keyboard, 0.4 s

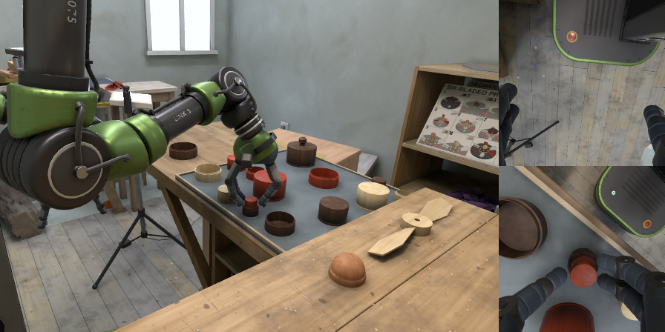R 21 350 689, -2 100 1, -99 -2 14, 30, tips 0 -24 145, 12 23 146, -12 23 146. L -449 496 837, 0 100 0, -78 0 -62, 126, tips 0 75 145, 12 -74 147, -12 -74 147. Base. Camera 1196, 2 37 93, 100 -4 0

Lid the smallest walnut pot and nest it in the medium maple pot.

R> d30 r35 w15 e1 z14 thumb 0 -2 0 index 0 2 0 middle 0 1 0
